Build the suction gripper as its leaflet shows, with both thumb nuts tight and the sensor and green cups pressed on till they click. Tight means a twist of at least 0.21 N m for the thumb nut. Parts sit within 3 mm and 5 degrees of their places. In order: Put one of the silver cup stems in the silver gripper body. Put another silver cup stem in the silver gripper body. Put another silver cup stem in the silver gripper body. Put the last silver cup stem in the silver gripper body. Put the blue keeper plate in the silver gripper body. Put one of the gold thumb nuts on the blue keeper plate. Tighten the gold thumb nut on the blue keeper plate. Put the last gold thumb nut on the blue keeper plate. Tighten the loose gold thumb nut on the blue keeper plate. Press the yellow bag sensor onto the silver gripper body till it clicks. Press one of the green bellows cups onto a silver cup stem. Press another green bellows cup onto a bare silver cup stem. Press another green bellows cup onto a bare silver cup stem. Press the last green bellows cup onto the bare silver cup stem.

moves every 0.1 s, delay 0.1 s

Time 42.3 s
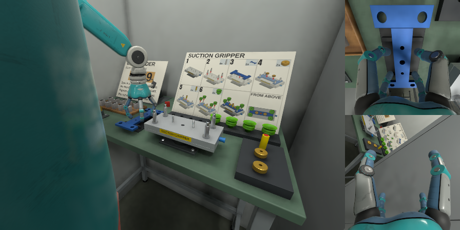C523 R608487217486516598596480517126t500427623i572500623m500572623r428500623e578534136 L470556377500600500597500526063t500538623i539500623m500462623r462500623e421457348 E559523

Lt500495500i495500500m500505500r505500500
Lt500495500i495500500m500505500r505500500
L500498500t500495500i495500500m500505500r505500500
Lt500499500i495500500m500505500r505500500
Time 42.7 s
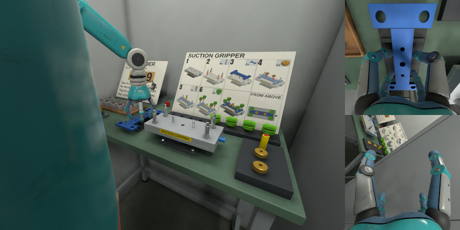C523 R608487217486516598596480517126t500427623i572500623m500572623r428500623e578534136 L470556377500600500597500526053t500533623i534500623m500466623r467500623e421457348 E559523

L500497500t500496499i495500499m500506499r506500499
L500488500500496500500t500489496i485500495m500515495r515500495
L500476500500491500500t500483494i477500491m500524491r524500491
L500464499500485500500t500482494i476500491m500525490r525500490
L500456499500481500500i477500491
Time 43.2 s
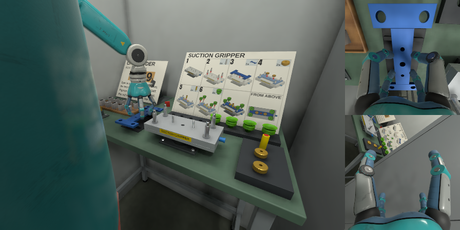C523 R608487217486516598596480517126t500427623i572500623m500572623r428500623e578534136 L470552377500600500595500532049t500531622i531500622m500469623r469500623e420455346 E559523

L499457500500479500500t500484494
L500462500500478500500
L500471500500479501500
L501480499500479501500
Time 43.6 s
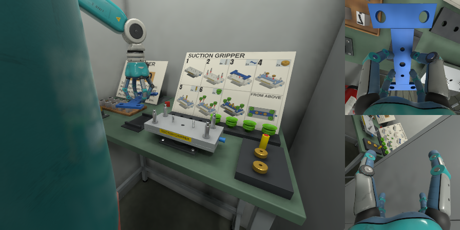C523 R608487217486516598596480517126t500427623i572500623m500572623r428500623e578534136 L470533377500600500578500563048t500531623i531500622m500469623r469500623e416446340 E559523

L509489492500479500500
L518495483500479500500
L527498475500479500500
L534498470500479500500
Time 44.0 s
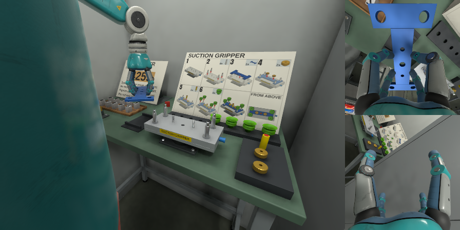C523 R608487217486516598596480517126t500427623i572500623m500572623r428500623e578534136 L475530372500600500554500584048t500531623i531500622m500469623r469500623e417447342 E559523

L537498467500479500500
L538498466500479500500
L538498466500478500500
L536498466500478500500e527521518
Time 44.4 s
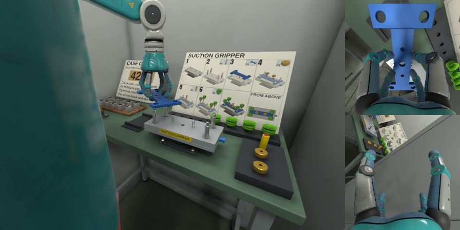C523 R608487217486516598596480517126t500427623i572500623m500572623r428500623e578534136 L492530358500600500525500597048t500531623i531500622m500469623r469500623e425455349 E559523

L533498469500479500500e529519516
L529497473500479500500e529517513
L522498479500480500500
L515499486500483500500
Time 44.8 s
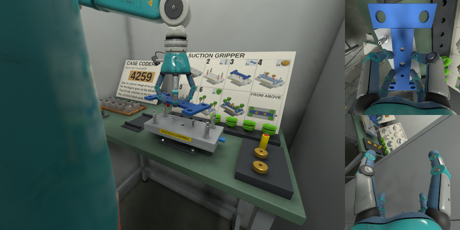C523 R608487217486516598596480517126t500427623i572500623m500572623r428500623e578534136 L506529345500600500493500600048t500531623i531500622m500469623r469500623e436462355 E559523

L507503493500486500500
L502506497500490500500
L499504499500495500500
hold
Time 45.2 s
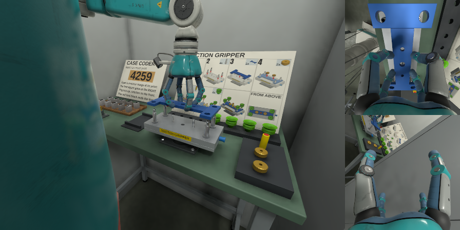C523 R608487217486516598596480517126t500427623i572500623m500572623r428500623e578534136 L509531343500600500475500597048t500531623i531500622m500469623r469500623e439465356 E559523

hold
hold
L501500499
L502503498501499499500
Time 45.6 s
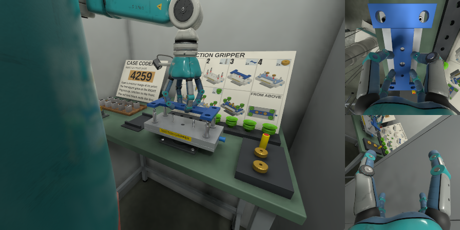C523 R608487217486516598596480517126t500427623i572500623m500572623r428500623e578534136 L509532343500600500474500597048t500531623i531500622m500469623r469500623e439465356 E559523

L501505498
L500505499
L499505500
L499505500
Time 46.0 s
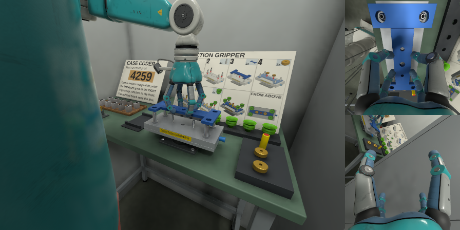C523 R608487217486516598596480517126t500427623i572500623m500572623r428500623e578534136 L510535342501600501473499596048t500531623i531500622m500469623r469500623e440467357 E559523

L500504500
L500503500
L499501499
L499499499
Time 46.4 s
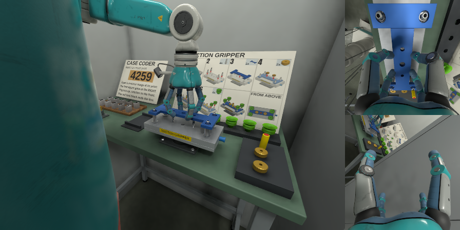C523 R608487217486516598596480517126t500427623i572500623m500572623r428500623e578534136 L510538343501600501473499596048t500531623i531500622m500469623r469500623e440468357 E559523

hold
hold
L500501500
L500504500
L499506499
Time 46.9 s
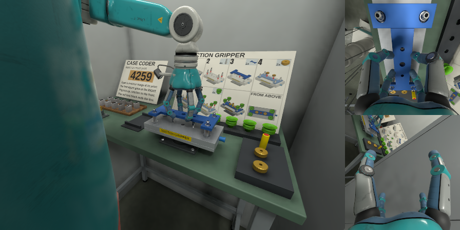C523 R608487217486516598596480517126t500427623i572500623m500572623r428500623e578534136 L510539343501600501473499596048t500531623i531500622m500469623r469500623e440468357 E559523

L499507499
L499507500
L499506500
L500503500
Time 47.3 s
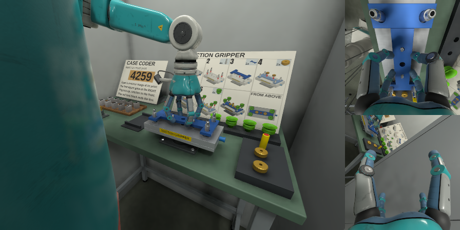C523 R608487217486516598596480517126t500427623i572500623m500572623r428500623e578534136 L509543343501600501473499596048t500531623i531500622m500469623r469500623e441470357 E559523

L500501500
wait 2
L500499499t500488496i483500494m500518493r518500493
Lt500496499i494500499m500506499r506500499
Lt500501500i501500500m500499500r499500500
Lt500502500i502500500m500498500r498500500
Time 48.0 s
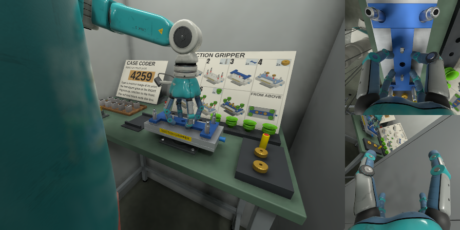C523 R608487217486516598596480517126t500427623i572500623m500572623r428500623e578534136 L510544343501600501473499596053t500533623i533500623m500467623r467500623e441471357 E559523

Lt500503500i503500500m500497500r497500500
L499499500t500504500i504500500m500496500r496500500
Lt500505500i506500500m500494500r494500500
Li504500500
Lm500497500r497500500
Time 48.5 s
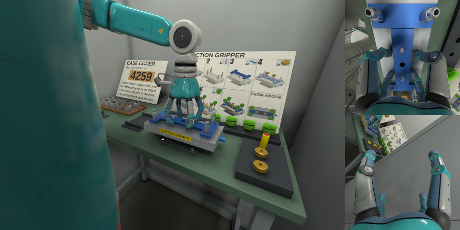C523 R608487217486516598596480517126t500427623i572500623m500572623r428500623e578534136 L510544343501600501473499596061t500537623i537500623m500463623r463500623e441471357 E559523

Lm500499500r499500500
L500496500t500496500i496500500m500504500r504500500
L500483500500501500500t500488500i489500500m500512500r512500500
L501469499500502500500i489500500
L505462496500502500500t500498499i496500499m500504499r504500499
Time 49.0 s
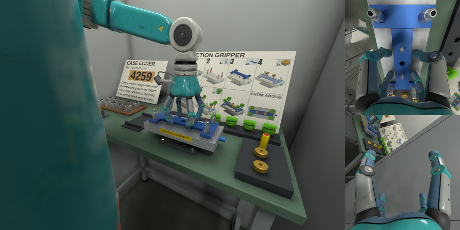C523 R608487217486516598596480517126t500427623i572500623m500572623r428500623e578534136 L510540343501600501474499597051t500531623i533500623m500467623r467500623e440468357 E559523

L513460492500503500500t500492498i488500497m500512497r512500497
L527467486500504500500t500499500i499500500m500501500r501500500
L540476480500504501500t500493499i491500498m500509498r510500498
L547486476499503501500t500501502i502500502m500498502r498500502e557512504
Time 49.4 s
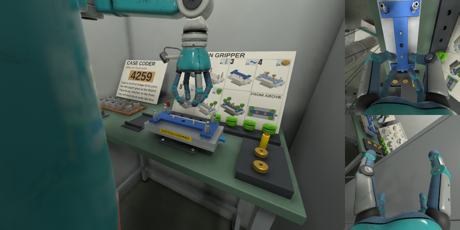C523 R608487217486516598596480517126t500427623i572500623m500572623r428500623e578534136 L519525338501600501479499598037t500526622i525500622m500475622r475500622e452468359 E559523

L548495475500503500500t500496499i495500499m500506498r506500498e558510499
L547504475500503500500t500502501i503500502m500497502r496500502
L546512475500504500500m500497501r497500501
L542521478500504500500
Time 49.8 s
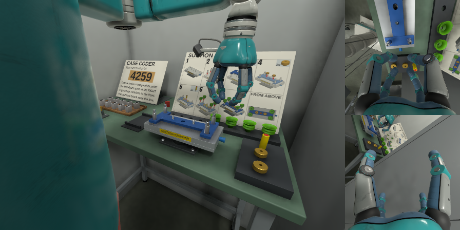C523 R608487217486516598596480517126t500427623i572500623m500572623r428500623e578534136 L540525327500600500484500599034t500524622i524500622m500477622r477500622e477474357 E559523

L536530481500503499500
L527535486500503499500
L518537490
L508531495500502499500
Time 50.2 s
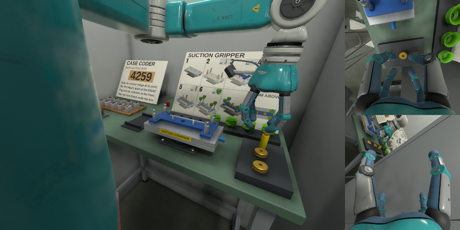C523 R608487217486516598596480517126t500427623i572500623m500572623r428500623e578534136 L554539320499600500488500599039t500526623i526500623m500474623r474500623e490484352 E559523

L502522498500502499500
L500510499
hold
hold
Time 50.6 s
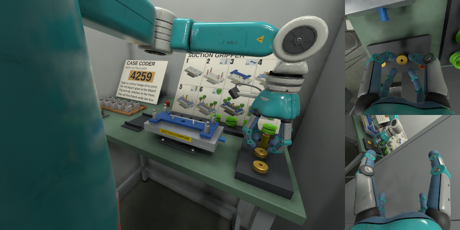C523 R608487217486516598596480517126t500427623i572500623m500572623r428500623e578534136 L556548319500600500490500600039t500526623i526500623m500474623r474500623e491487351 E559523

L499498500
L499499500
L499502499
L499506497
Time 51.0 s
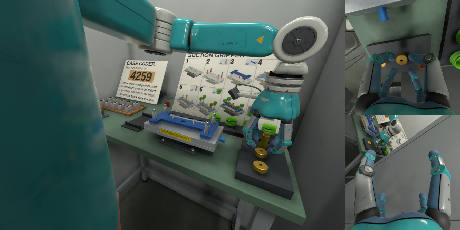C523 R608487217486516598596480517126t500427623i572500623m500572623r428500623e578534136 L556548319500600500490500600039t500526623i526500623m500474623r474500623e491488351 E559523

L500508498
L500508499t500496500i496500500m500504500r504500500
L499506500t500495500i495500500m500505500r505500500
L499503500t500495500i495500500m500505500r505500500
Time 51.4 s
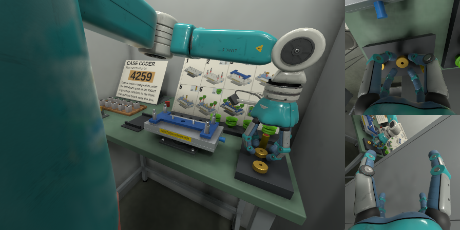C523 R608487217486516598596480517126t500427623i572500623m500572623r428500623e578534136 L556552319500600500490500600033t500523623i523500623m500476623r477500623e491490350 E559523

Lt500495500i494500500m500505500r505500500
L499499499t500495500i495500500m500505500r505500500
Lt500495500i494500500m500505500r505500500
Lt500500499i499500500m500505500r506500500
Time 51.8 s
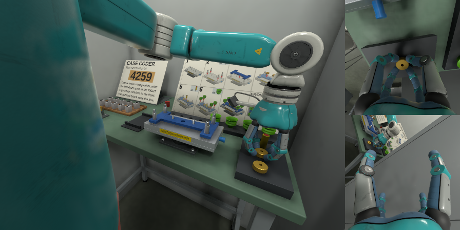C523 R608487217486516598596480517126t500427623i572500623m500572623r428500623e578534136 L556553319500600500490500600024t500518624i519500624m500481624r481500624e491490350 E559523

L499496500t500495498i493500497m500507497r507500497
L500485500500497500500t500489494i483500491m500515492r516500491
L500471500500494500500t500483491i475500485m500523486r523500485
L497459501500491500500t500483491i475500485m500523486r523500486
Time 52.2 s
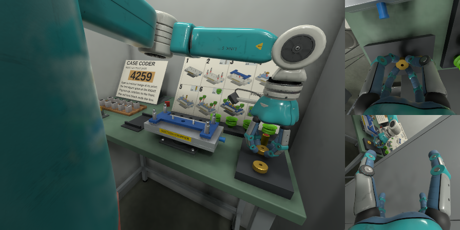C523 R608487217486516598596480517126t500427623i572500623m500572623r428500623e578534136 L556547319500600500486500599021t500517623i517500623m500483623r483500623e491487351 E559523

L492454504500488500500
L483454509500487500500
L474458513500487500500
L465466517500487501500
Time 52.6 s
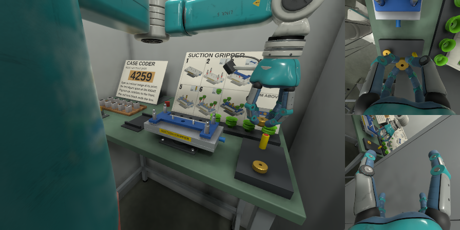C523 R608487217486516598596480518126t500427623i572500623m500572623r428500623e578534136 L549528322501600500467500595021t500517622i517500623m500483623r483500623e484478355 E559523

L459474521500487501500
L456483523500487500500
L455490523500487500500
L454496523500487501500
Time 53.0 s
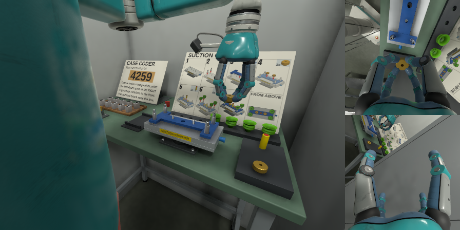C523 R608487217486516598596480518126t500427623i572500623m500572623r428500623e578534136 L530521332501600500449500586021t500517622i517500623m500483623r483500623e463471359 E559523

L454502524500486501500
L455508524500486500500
L457513522500487500500
L463519518500489500500
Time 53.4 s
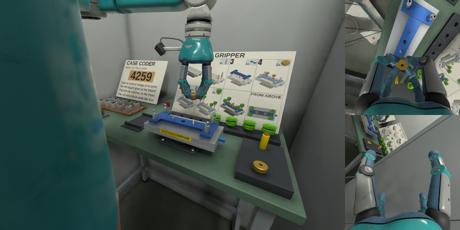C523 R608487217486516598596480518126t500427623i572500623m500572623r428500623e578534136 L511524342500600500433500574020t500517622i517500623m500483623r483500623e440464356 E559523

L470523515500490501500
L482521509500491501500
L492516505500494500500
L497509501500497500500
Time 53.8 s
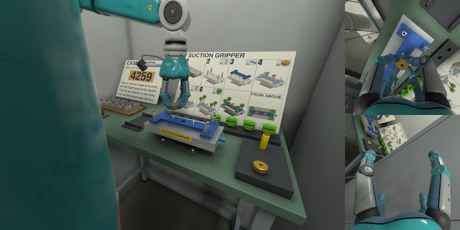C523 R608487217486516598596480518126t500427623i572500623m500572623r428500623e578534136 L502534347500600500424500565020t500517622i517500623m500483623r483500623e432463354 E559523

hold
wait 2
L500498500
hold
L499501500
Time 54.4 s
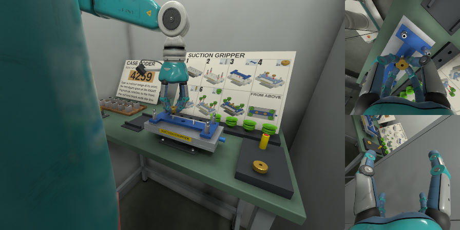C523 R608487217486516598596480517126t500427623i572500623m500572623r428500623e578534136 L502535347500600500423500564020t500517622i517500623m500483623r483500623e432463354 E559523

L499504500
L500504500
L500502500
L499502500
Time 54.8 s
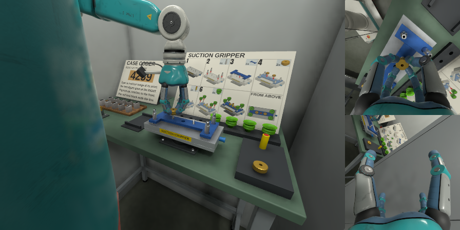C523 R608487217486516598596480517126t500427623i572500623m500572623r428500623e578534136 L502537347500600500423500564020t500517622i517500623m500483623r483500623e433464354 E559523

L499502500
hold
hold
hold
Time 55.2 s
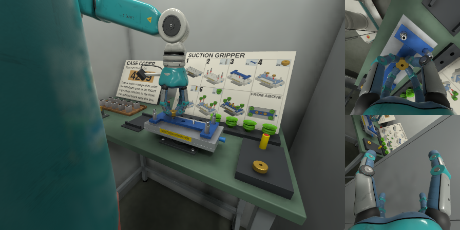C523 R608487217486516598596480517126t500427623i572500623m500572623r428500623e578534136 L502538347499600500423500564020t500517622i517500623m500483623r483500623e433464354 E559523

L500500500t500485492i477501487m501522488r521501488
L500502500i478501487m501521488r520501488
L499502500t500486493i478501488m501520489r519501489
L499501500500504499500i479501488m501519489r519501489
L499500500500522499500i479501489m502519490r519501490
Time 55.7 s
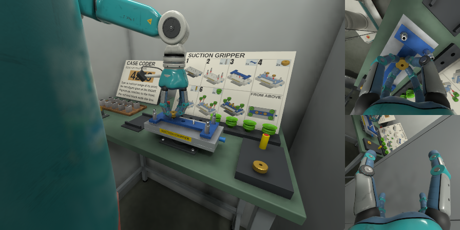C523 R608487217486516598596480517126t500427623i572500623m500572623r428500623e578534136 L502539347500600500424500565021t500517623i517500623m500483623r483500623e433465354 E559523

L500499500500541500500t500487493i480501489m502519490r518501490e502496500
L500499500500550500500i480501489m502519490r518501490
L500498500499552500500i480501489m502519490r518501490
L499499500499552500500i480501489m502518490r518501490
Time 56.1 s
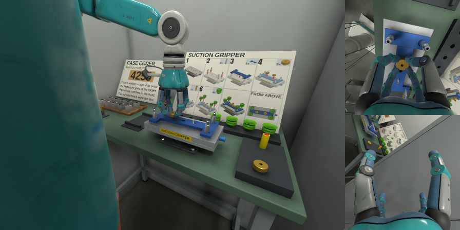C523 R608487217486516598596480517126t500427623i572500623m500572623r428500623e578533136 L502539347500600500474500597021t500517622i517500623m500483623r483500623e433463354 E559523

L499499500500552499500t500487494i480501489m502518490r518502490
L499498500500552499500i480502489m502519490r518502490
L499499500499552500500i480502489m502519490r518502490
L500499500499552500500i480502489m502518490r518502490
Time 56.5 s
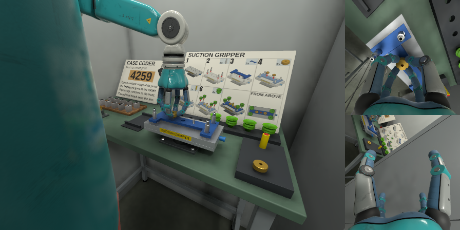C523 R608487217486516598596480517126t500427623i572500623m500572623r428500623e578533136 L502539347500600500550500586021t500517623i517500623m500483623r483500623e433464354 E559523

L499498500500553499500i480502489m502518490r518502490
L499498500500553499500i480502489m502518490r518502490
L499499501500552500500i481502489m502518490r518502490
L500499501499552500500i481502489m502518490r518502490
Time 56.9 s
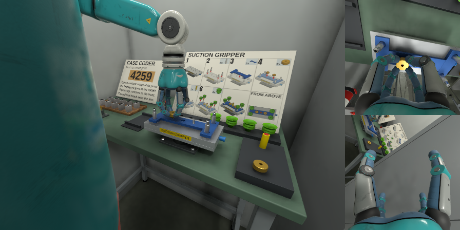C523 R608487217486516598596480517126t500427623i572500623m500572623r428500623e578533136 L502539347500600500597500525021t500517623i517500623m500483623r483500623e433464354 E559523

L499498501499552500500i481502490m502518490r518502490
L499498501500552499500i481502490m502518490r519502490e500497500
L500498500500552499500i481502490m502518490r519502490
L500498501500552500500i481502490m502518490r519502490
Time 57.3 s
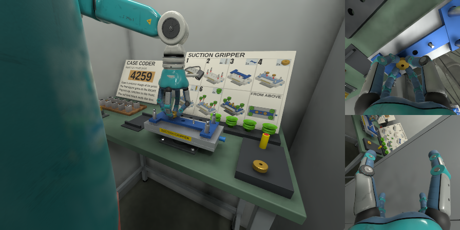C523 R608488217486516598596480517126t500427623i572500623m500572623r428500623e577534136 L502540347500600500586500449021t500517623i517500623m500483622r483500623e433465354 E559523

L500498501499552500500i481502490m502518490r518502490
L500498501499552500500i481502490m502518490r518502490
L500498501500552499500i481502490m502518490r518502490
L500498501500552499500i481502490m502518491r518502490
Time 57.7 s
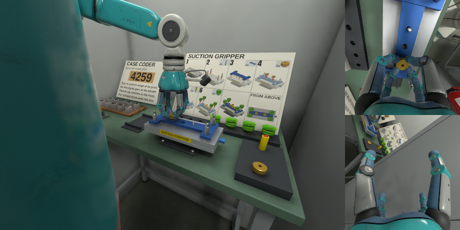C523 R608488217486516598596480517126t500427623i572500623m500572623r428500623e577534136 L502541347500600500525500403021t500517623i517500623m500483622r483500623e433466355 E559523

L500498501500552500500i481502490m502518491r518502490
L500498501500553500500i481502490m502518491r518502490e500498500
L500498501500552499500t500487493i481502490m502518490r518502490
L500498501500552499500i481502490m502518491r518502491
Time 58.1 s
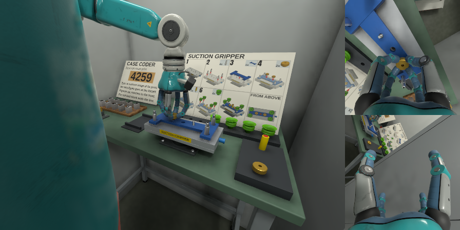C523 R608488217486516598596480517126t500427623i572500623m500572623r428500623e578534136 L502540347500600500457500410021t500517623i517500623m500483622r483500623e433465355 E559523

L500498501500552500500t500490495i485502493m501514493r514502493
L500498501500552500500t500497499i495501498m501505498r505501498
L500498500499549500500t500501500i501500500m500499500r499500500
L500498500500530500500t500502500i502500500m500498500r498500500
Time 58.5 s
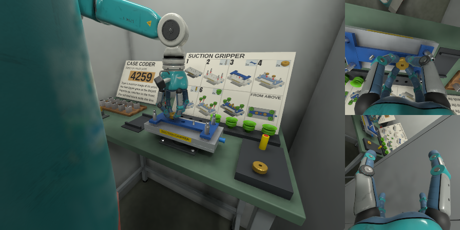C523 R608488217486516598596480517126t500427623i572500623m500572623r428500623e578534136 L502540347500600500403500475022t500518623i518500623m500482623r483500623e433465355 E559523

L500499500500511500500t500503500i503500500m500497500r497500500
Lt500504500i503500500m500496500r496500500
Lt500505500i505500500m500495500r495500500
Li504500500r496500500
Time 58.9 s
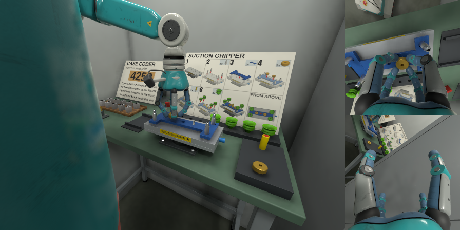C523 R608488217486516598596480517126t500427623i572500623m500572623r428500623e578534136 L502540347500600500400500493030t500522623i522500623m500479623r479500623e433465355 E559523

Lr497500500
hold
L499498499
hold
hold
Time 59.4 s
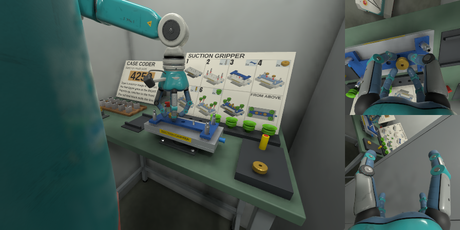C523 R608488217486516598596480517126t500427623i572500623m500572623r428500623e578534136 L502540347500600500400500493036t500525623i525500623m500476623r476500623e433465354 E559523

hold
L500499500500477500500
L500499500501454500500e500498500
L499498499501447500500
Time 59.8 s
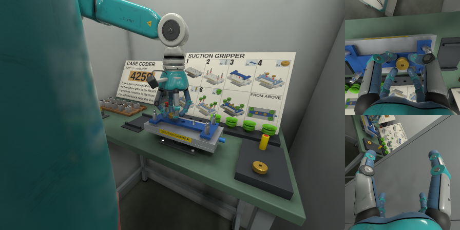C523 R608488217486516598596480517126t500427623i572500623m500572623r428500623e578534136 L502540347500600500408500460036t500525623i525500623m500476623r476500623e433465354 E559523

L500497499501447500500
L499498500500445500500
L499499500500445500500
L500499500500446500500
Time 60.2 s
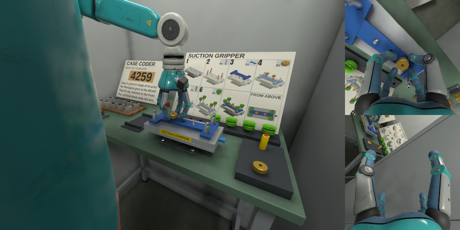C523 R608488217486516598596480517126t500427623i572500623m500572623r428500623e578534136 L502540347500600500466500406036t500525623i525500623m500476623r476500623e433465354 E559523

L500498500501446500500
L500498500501446501500e502496500
L499498499500446501500
L500498500500446500500
